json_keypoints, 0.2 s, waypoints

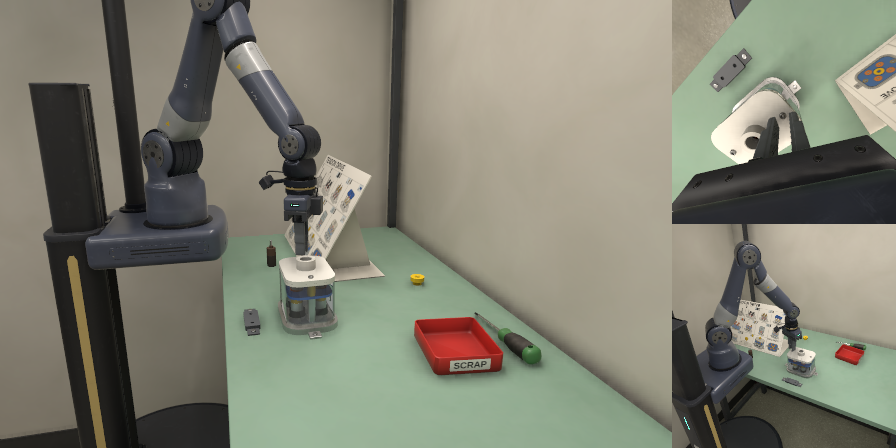R 330 -238 955, 0 0 -100, 37 93 0, 18. Base. Camera 174 -1201 1276, 23 94 -27, 97 -23 0
{"arm": {"points": [330.1, -238.3, 1075.0, 322.9, -255.9, 955.1, 337.0, -221.0, 955.0]}, "base": [0.0, 0.0, 0.000]}

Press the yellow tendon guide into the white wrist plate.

{"arm": {"points": [354.9, -242.6, 1087.9, 353.8, -261.6, 968.0, 355.8, -224.0, 967.9]}, "base": [0.0, 0.1, 0.000]}
